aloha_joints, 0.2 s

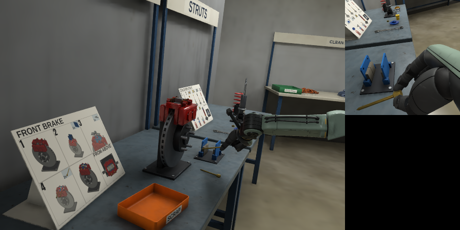R joints -23 -1 81 -54 -66 141, 589 34 846, 67 6 -74, 7 -100 -1, 0, tips 18 43 148, 28 67 151, 8 55 76, -14 52 67. Torso joints 788. Base. Camera -88 1060 1241, 69 -69 -22, -69 -71 9
[-0.406, -0.015, 1.422, -0.942, -1.154, 2.465, 0.00, 0.018, 0.043, 0.148, 0.028, 0.067, 0.151, 0.008, 0.055, 0.076, -0.014, 0.052, 0.067, 0.788, 0.000, 0.000, 0.000]

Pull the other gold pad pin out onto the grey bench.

[-0.378, 0.055, 1.232, -0.950, -1.135, 2.532, 0.00, 0.027, 0.072, 0.136, 0.027, 0.038, 0.137, 0.008, 0.055, 0.076, -0.014, 0.052, 0.067, 0.789, 0.000, 0.000, 0.000]
